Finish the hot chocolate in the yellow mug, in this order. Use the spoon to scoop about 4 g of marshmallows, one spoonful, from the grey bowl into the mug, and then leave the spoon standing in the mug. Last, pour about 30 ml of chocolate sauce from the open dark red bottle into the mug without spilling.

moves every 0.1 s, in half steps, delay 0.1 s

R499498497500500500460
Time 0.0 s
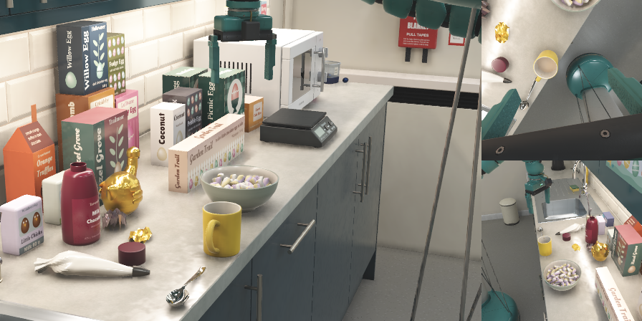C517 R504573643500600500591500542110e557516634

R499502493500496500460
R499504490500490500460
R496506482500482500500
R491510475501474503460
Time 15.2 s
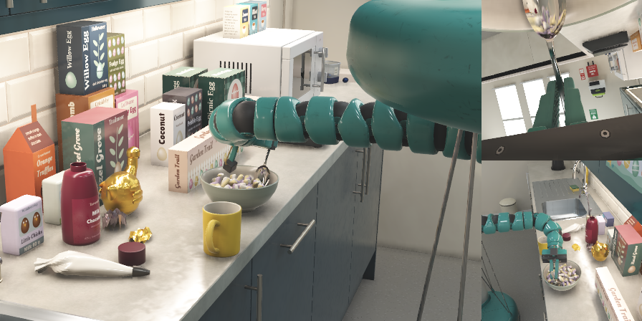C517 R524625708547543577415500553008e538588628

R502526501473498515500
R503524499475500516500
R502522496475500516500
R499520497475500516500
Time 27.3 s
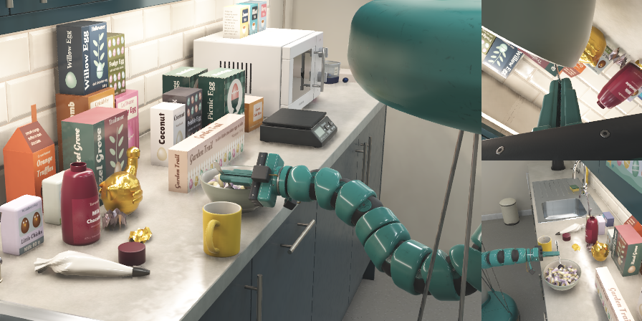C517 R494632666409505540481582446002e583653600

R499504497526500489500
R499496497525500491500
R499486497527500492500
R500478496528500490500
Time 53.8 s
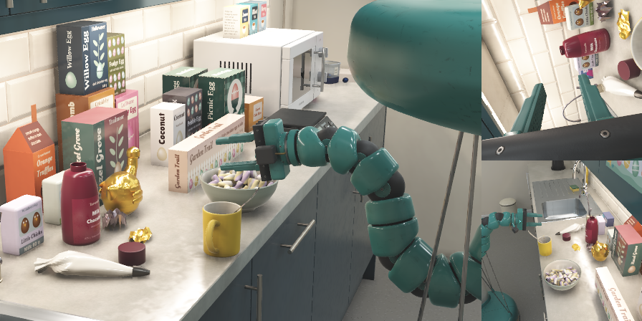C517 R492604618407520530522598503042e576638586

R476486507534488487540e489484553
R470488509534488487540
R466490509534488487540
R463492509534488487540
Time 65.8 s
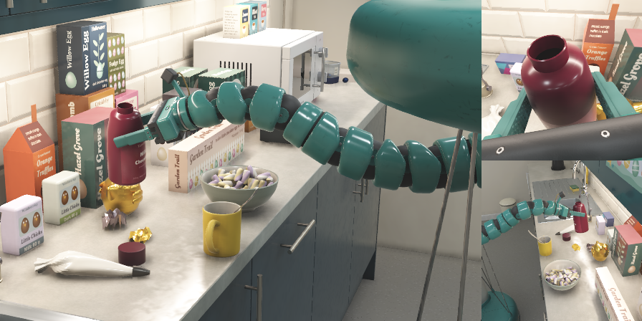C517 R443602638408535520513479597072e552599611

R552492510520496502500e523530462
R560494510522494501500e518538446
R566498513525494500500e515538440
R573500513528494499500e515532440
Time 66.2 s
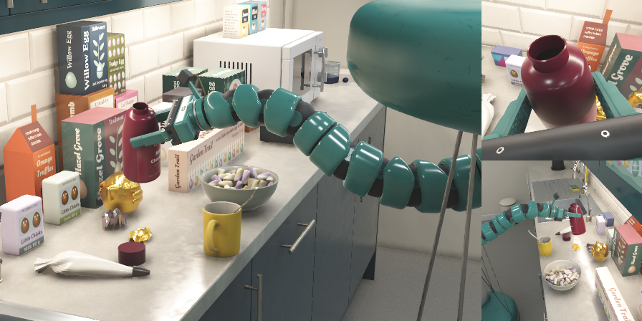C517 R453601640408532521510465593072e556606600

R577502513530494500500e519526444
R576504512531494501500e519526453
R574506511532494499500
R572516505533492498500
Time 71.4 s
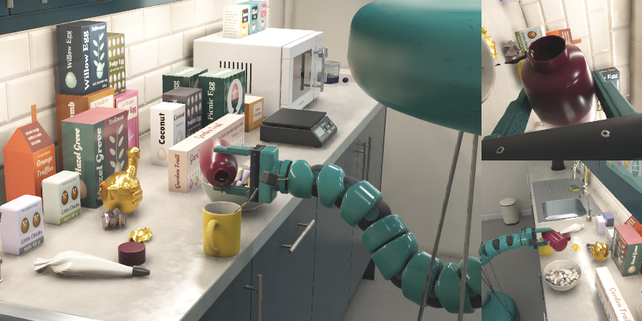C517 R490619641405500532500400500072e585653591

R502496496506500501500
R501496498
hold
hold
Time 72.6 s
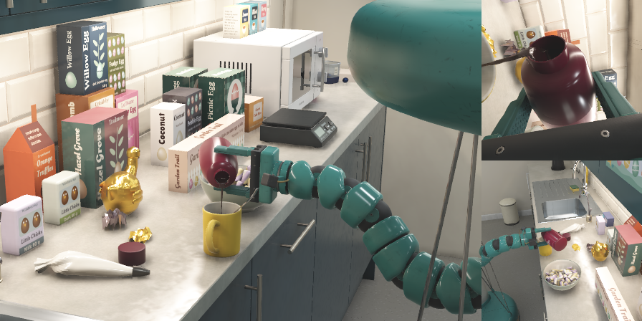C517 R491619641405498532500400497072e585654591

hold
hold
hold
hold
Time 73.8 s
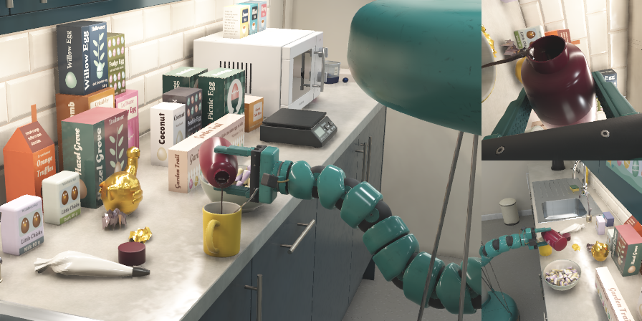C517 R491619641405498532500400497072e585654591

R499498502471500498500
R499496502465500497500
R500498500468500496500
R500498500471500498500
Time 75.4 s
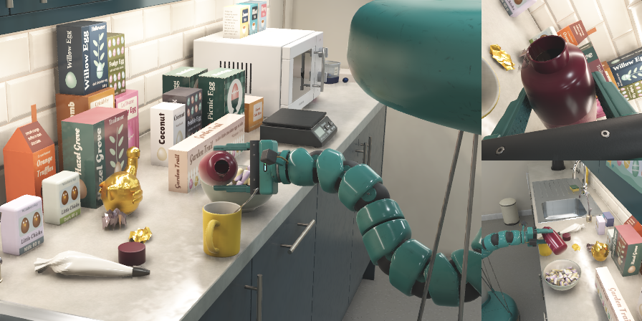C517 R491619641406513530497406533072e577643585

R500490496473500499500
R492480498469500499500
R480464503465502501500
R465446510464504503500
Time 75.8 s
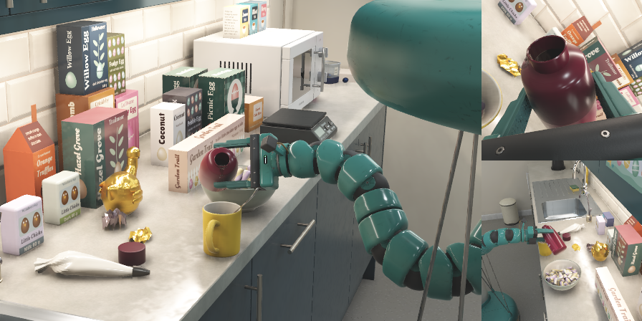C517 R490617642406520527497415553072e571634585

R454436514464506503500
R445436513463508505500
R437446507463508505500
R425460495466508504500
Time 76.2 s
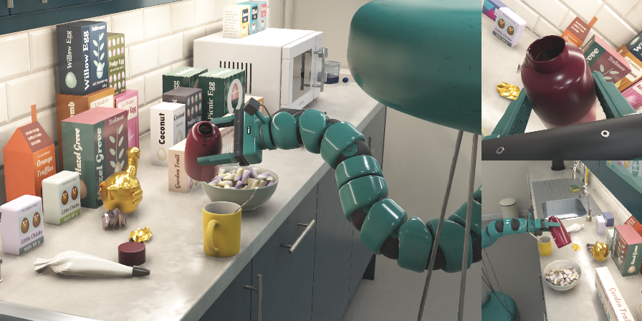C517 R479605644406525525502434575072e561619590

R415478488465508501500
R408488481464510503500e465468538
R404494479464510503500e464470549
R402494476462508502500e464464558
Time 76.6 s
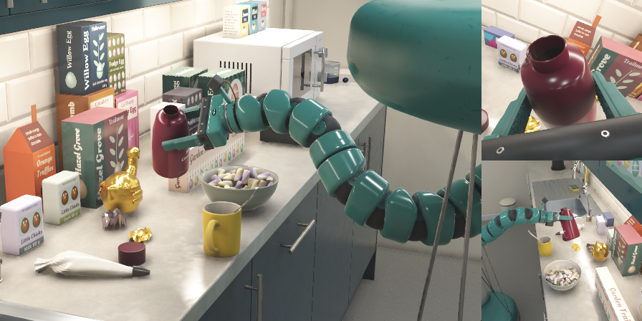C517 R459601642407530523508456589072e554611598

R404498475463508500500e456460560
R410500478466508500500
R415500481468508501500
R423514483470508500500
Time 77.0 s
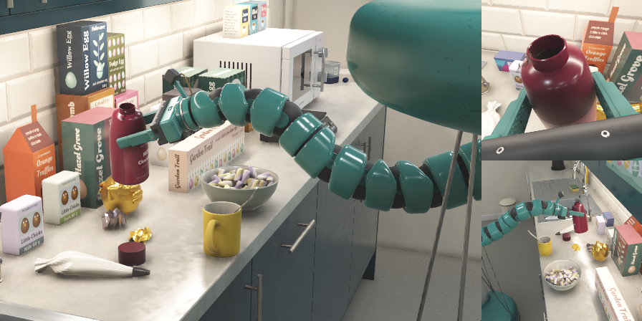C517 R439601638409536520514480597072e544600610

R428528486474506502500
R440544490480506503500e458468518
R455556496487504500500e462482507
R467564498493502501500e470488504
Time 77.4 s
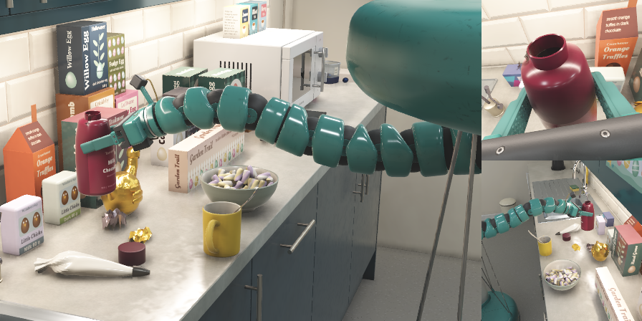C517 R424609635409538518518497598072e536593613

R478572502e477486505
R485570503e477492496
R489558503
R492550502
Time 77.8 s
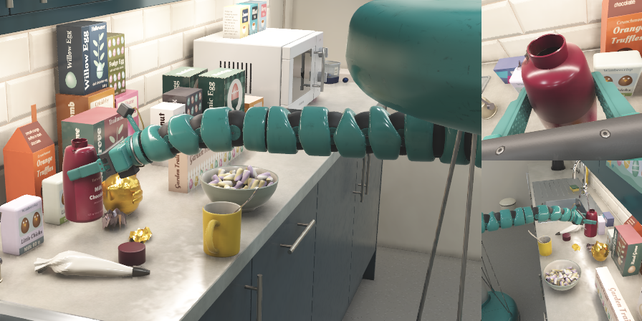C517 R418624635409538517518499598072e531592612

R496538503501502498500
R503528504e484516471
R505516503503500499500e494506481
R508512502e499508490
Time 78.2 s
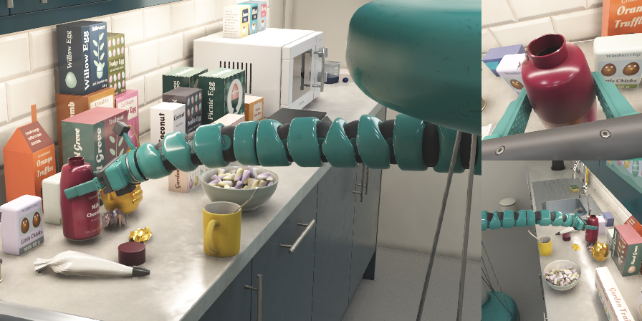C517 R417632636410539517518499598072e528597607

R508504502e500506496
R505500498502500501500e499502497
Re500500500
R503498499e500498504
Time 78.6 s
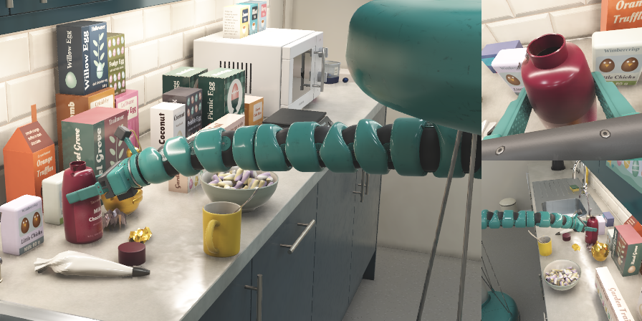C517 R418633636410539518518498598072e528597606

Re500500504
R503498499
R504498497
hold
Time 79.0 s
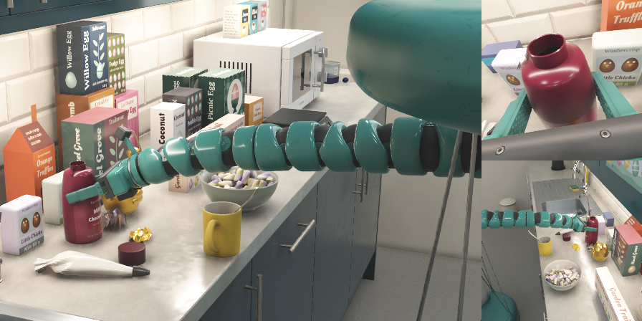C517 R418633636410539518518498598072e528598607

hold
hold
hold
hold
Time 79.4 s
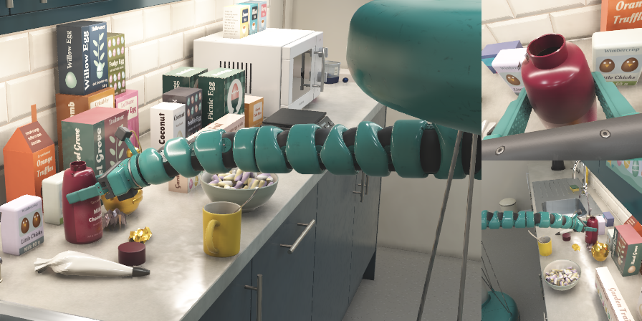C517 R418633636409539518518498598072e528598606

hold
hold
hold
hold
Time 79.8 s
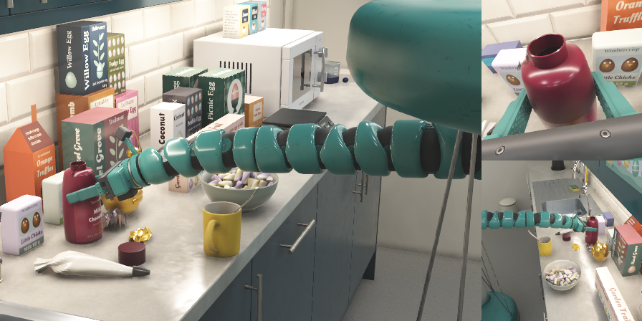C517 R418633636410539518518498598072e528598606

hold
hold
hold
hold
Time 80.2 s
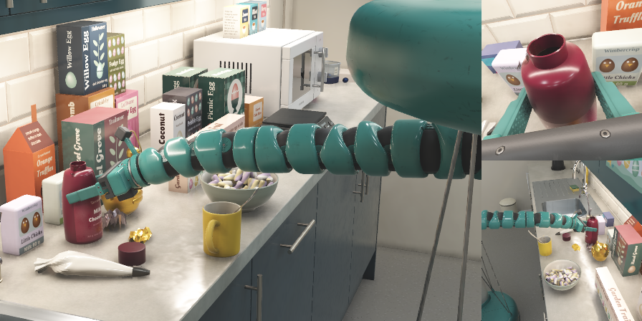C517 R418633636410539518518498598072e528598606

hold
hold
hold
hold
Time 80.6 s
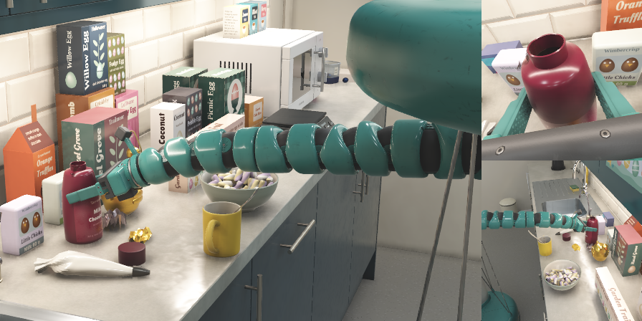C517 R418633636410539518518498598072e528598606

hold
hold
hold
hold
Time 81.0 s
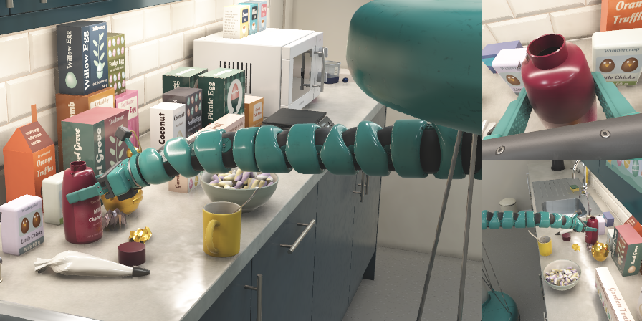C517 R418633636410539518518498598072e528598606

hold
hold
hold
hold
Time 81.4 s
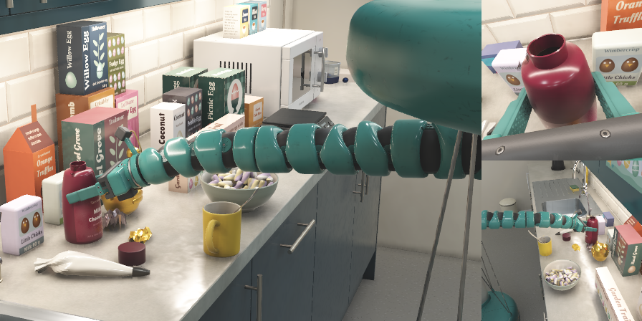C517 R418633636410539518518498598072e528598606

hold
hold
hold
hold
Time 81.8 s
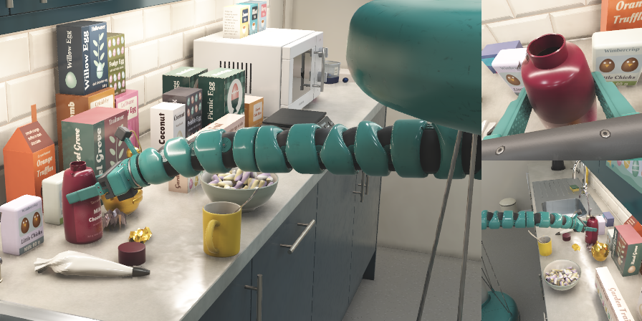C517 R418633636410539518518498598072e528598606

hold
hold
hold
hold
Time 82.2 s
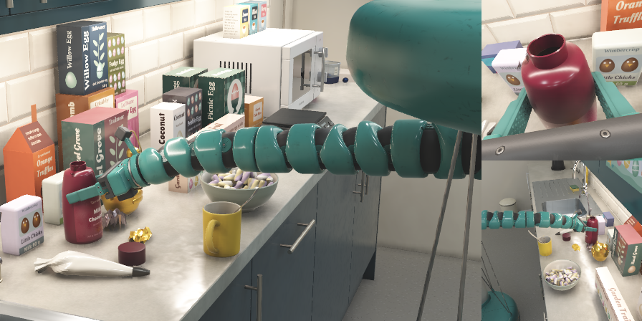C517 R418633636410539518518498598072e528598606

hold
hold
hold
hold
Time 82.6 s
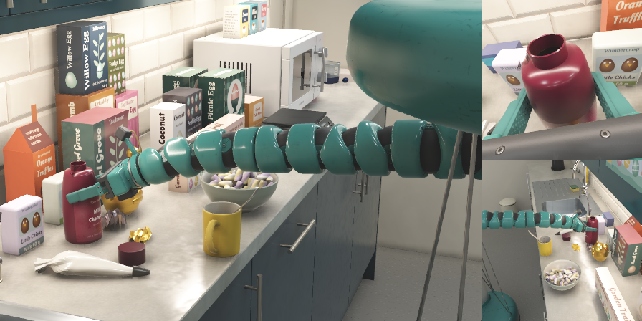C517 R418633636410539518518498598072e528598606

hold
hold
hold
hold
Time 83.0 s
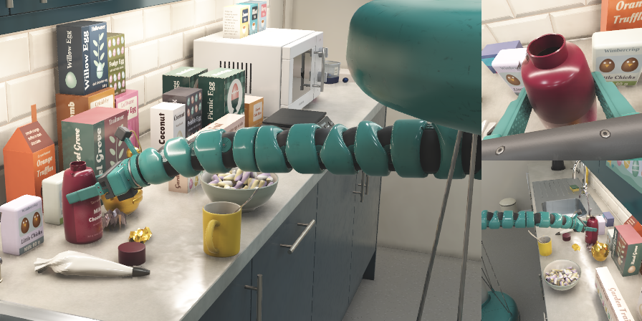C517 R418633636410539518518498598072e528598606

hold
hold
hold
hold
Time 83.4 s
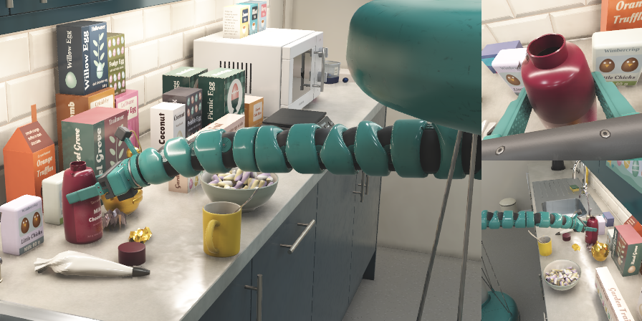C517 R418633636410539518518498598072e528598606

hold
hold
hold
hold
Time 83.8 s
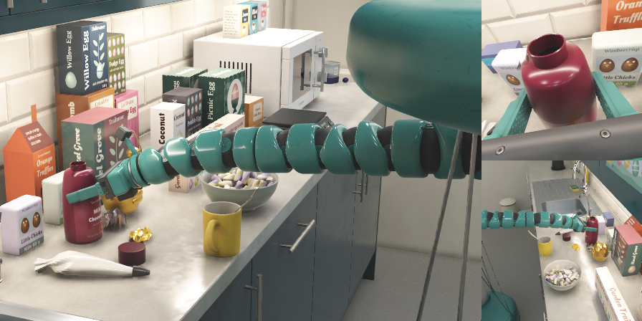C517 R418633636410539518518498598072e528598606

hold
hold
hold
hold
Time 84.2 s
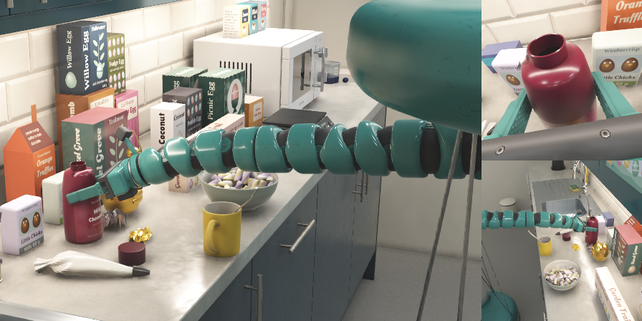C517 R418633636410539518518498598072e528598606

hold
hold
hold
hold
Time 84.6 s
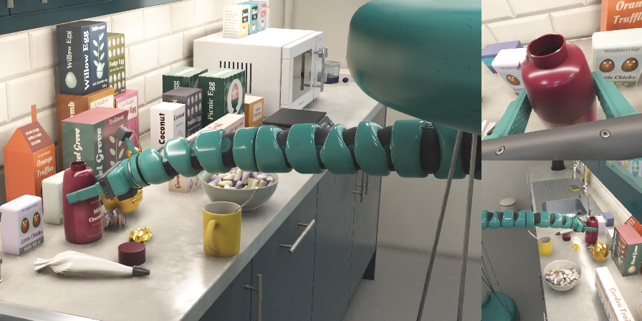C517 R418633636410539518518498598072e528598606

hold
hold
hold
hold
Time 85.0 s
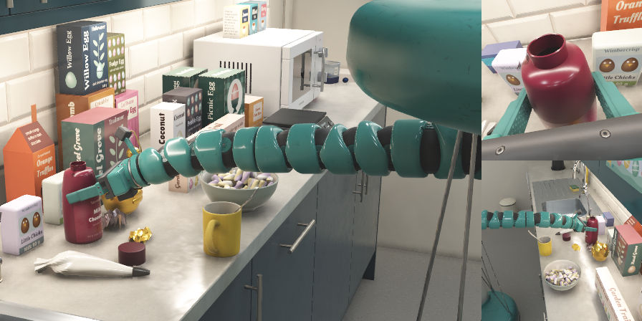C517 R418633636410539518518498598072e528598606

hold
hold
hold
hold
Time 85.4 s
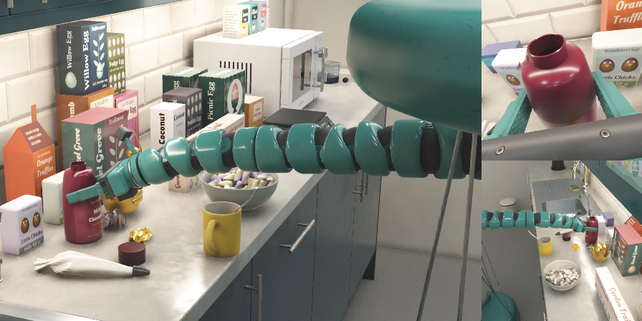C517 R418633636410539518518498598072e528598606

hold
hold
hold
hold
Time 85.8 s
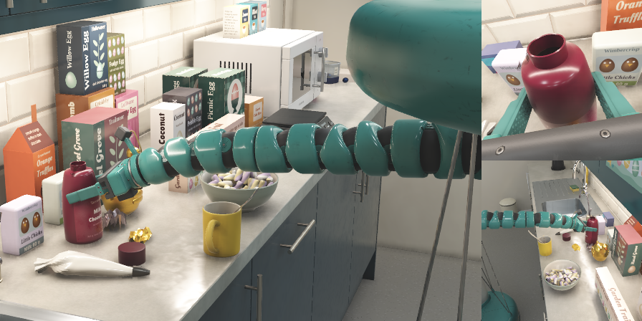C517 R418633636410539518518498598072e528598606

hold
hold
hold
hold
